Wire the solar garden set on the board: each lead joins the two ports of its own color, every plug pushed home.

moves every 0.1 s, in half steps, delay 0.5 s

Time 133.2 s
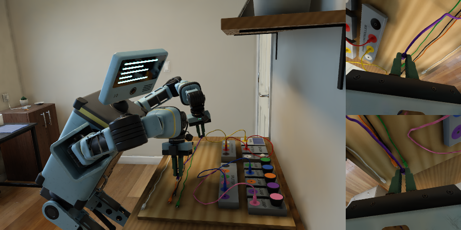C515 R499627508502598482589490456011e459567450 L531621597513598517402515490011e503564660

R550490486526506487500 L545500391470488494500e514518438
R551492488526506487500 L545498391470490494500
R551494488525506485500 L545498391470490494500
R552496485525508485500 L545500391470490494500
R552496485526506487500 L545498391470490494500e502524426
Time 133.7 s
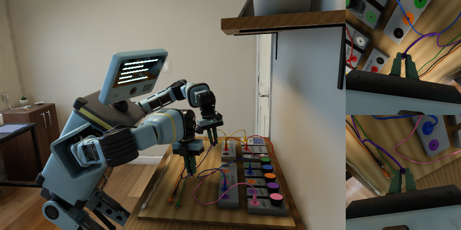C515 R512622504514599506585491448011e453573443 L543621567516598492404514476011e509568643

R550498486526506487500 L548498393470490494500
R550502484525506485500 L548498393472490493500
R550508484524506485500 L546502393472488493500
R542514487524506487500 L542510402472488493500
R531520492520506488500 L536520417474490493500
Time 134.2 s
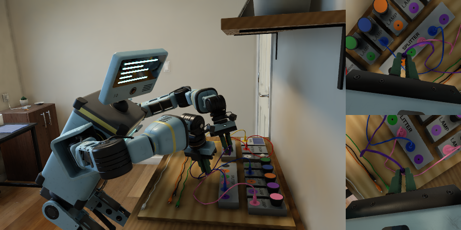C515 R526620500528592528581494441011e450580439 L555620536522592467407509463011e511575623

R518520496516506491500 L526528448480494494500
R506516501511504494500 L513530475489496496500
R500510502 L507520495495498497500
R500504500502500500500
R500500500 L500502502500500500500
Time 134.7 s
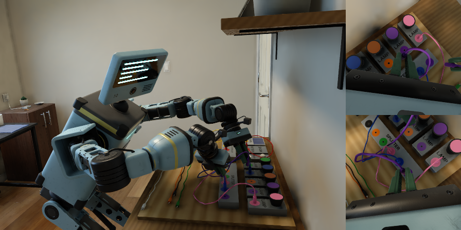C515 R539622497540579546577498436011e448588436 L566621508530579447412502453011e507585600

hold
hold
hold
hold
L500500502
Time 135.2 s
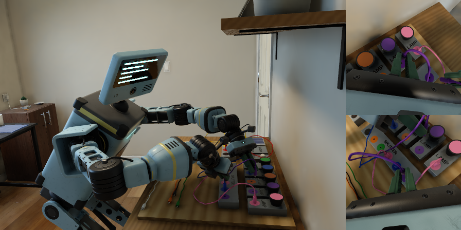C515 R541625496544574551576500435011e447591435 L569626503533574442413500450011e507589599

hold
hold
hold
hold
R496512499 L492512500e504496507
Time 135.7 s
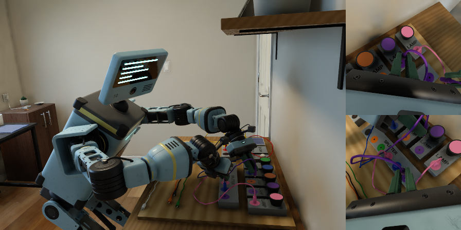C515 R541625496544574551576500435011e447591435 L569626503533574442413500450011e507589599

R491524498e489502494 L485526499
R491534498 L490534500
R496538501 L496540501
R500542502 L500544500
R502538500 L500540500
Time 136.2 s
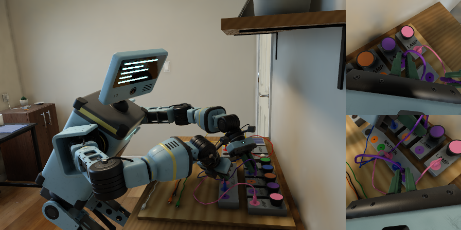C515 R541625497544574551576499435011e447591435 L569626503533574442413500450011e507589599

R500530500 L500532500
R498524500 L500524500
R498518500 L500518500
R500516500 L500514500
R500510500 L498510500
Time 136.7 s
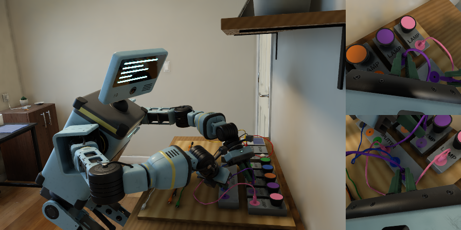C515 R540635496544574551576500435011e446593435 L567637503533574442413500450011e508592601

R500510500 L498512500
hold
hold
hold
L498522502
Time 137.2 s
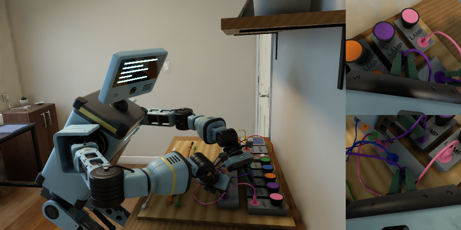C515 R539640496544574551576499434011e446596435 L567642503534574442413500450011e508596601

L496534503
L497538505
R500508498 L497540505
R500510498
R498516498
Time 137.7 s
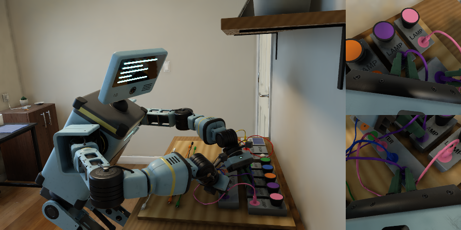C515 R539641496545574551576499434011e446596435 L567642503534573441413501450011e508596601

R497522496 L496522503
R497530496 L498512500
R497532496 L500506498
R495532495e504500501 L500502498
L500500498e499490494
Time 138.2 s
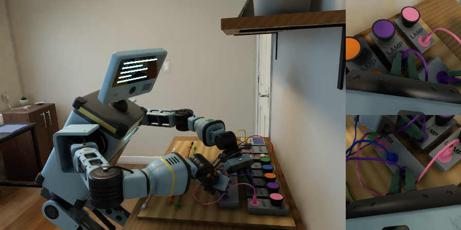C515 R539641496546573551575499434011e446597434 L567644503535571439413501450011e509598603

Le499488496
R498522498
R498512500
R498504500
R500500500
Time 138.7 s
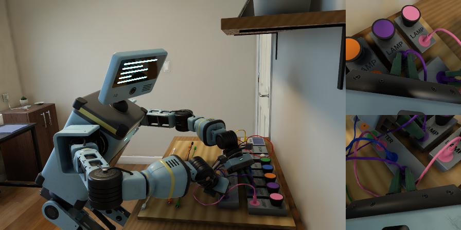C515 R539642496547572552576498434011e445597434 L567644503534574441413500450011e508598601

hold
R498498500
hold
hold
R498498500500498500510 L500500498500500500510
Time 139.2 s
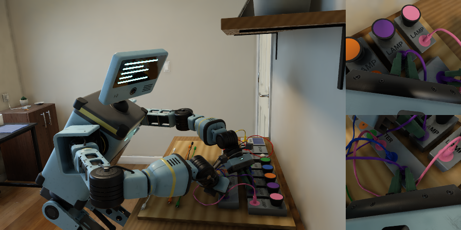C515 R540642496545574551576499434011e446596434 L567644503533574442413500450011e508596601

R498498500500498500508 L500500498500500500508
R500500500 L500500500
hold
R500498500 L499496506
R495494497 L492486512
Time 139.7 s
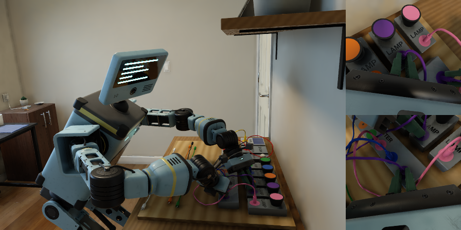C515 R540642496545574550576499435011e446596435 L567644503533574442413500450011e508596601

R492488491496500503500 L487472525
R487482484489498506500 L480460541504504501500
R482478481479494508500 L474452554511508502500
R476476482472492514500 L468450564517510505500
R472474483467492517500 L465452570524512505500
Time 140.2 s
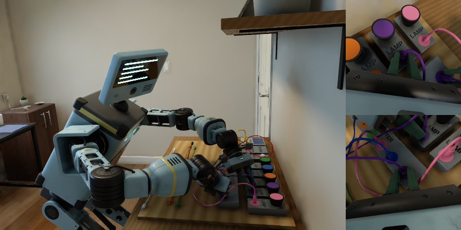C515 R539642496544574551576499435019e446596435 L567643504533574442413500450019e508596601

R471474487467490517500 L464454575527516505500
R469474490466490515500 L463458579527516505500e498454549
R468474492465490517500 L462466583528516507500e495456548
R468474492465490517500e523456522 L460476587530516506500e493460548
R469474496467490517500e521456524 L459484590530516506500e494468550
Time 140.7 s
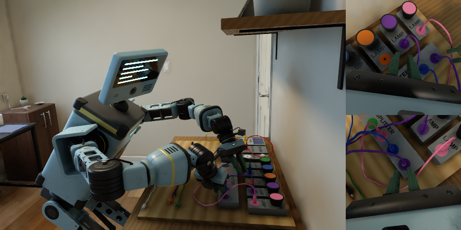C515 R533636491534587536580494440019e447589435 L559630519528581449410504457019e512584618

R467474496467492517500 L459490590530516506500e492474551
R465476497467492517500 L459498592530518506500e491478549
R463478497467490517500 L459500592528518507500e491482549
R461480500465490517500 L460502594528516507500e489482549
R461482500465490517500 L460502594530516506500e487480546
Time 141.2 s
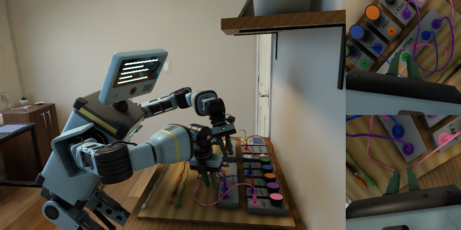C515 R525628489517598509586489450019e452579440 L549621542518593469404510472019e511573632

R461484500467490517500 L460502594530516506500
R459488498467490517500 L459502592530516506500
R457490498467490517500 L460502594530516506500
R457494498467490517500 L462502593528516507500e482486544
R459494500467490517500 L462500593528516507500
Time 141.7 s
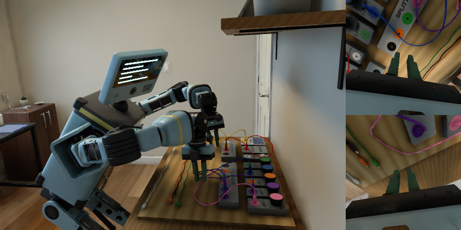C515 R514623489503597478592489462019e458570448 L538621567511599492401510490019e508567645

R460494502466492515500e520472539 L461500589527516505500
R464496501467492517500e517462545 L466500582527516505500
R469494498469492516500e517468544 L471500569523512504500
R477494498474492513500e515478536 L479500549517508503500
R485498499483496507500e511488524 L488498531511506502500
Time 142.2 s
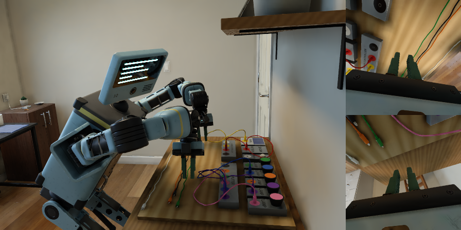C515 R503620488492585448596493474019e463564455 L527621592507598516400506507019e503564658

R494500499493498504500 L495500513
hold
hold
hold
L500500500
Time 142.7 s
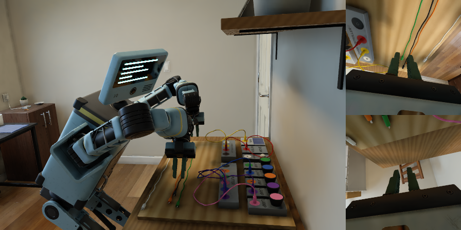C515 R496619488487568427598499481019e467557465 L520621609507594533402501518019e500563666

hold
R500500502
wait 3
B500502500
B498506500
B495513500
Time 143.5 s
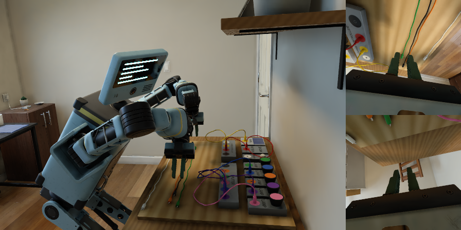C515 R495619489487567427598499481019e467557465 L520621609507594533402501518019e500563666

B492520500
B489526500
B488530500
B487533500
B487533500
B488531500
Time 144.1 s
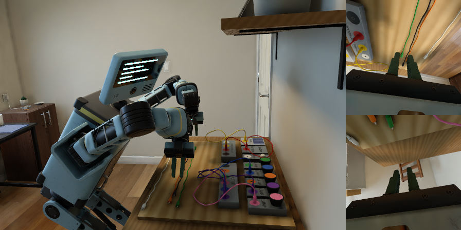C515 R495619492487567427598499481019e467557468 L519621612507594534402501518019e499563669

B489528500
B491524500
B493519500
B495512500
hold
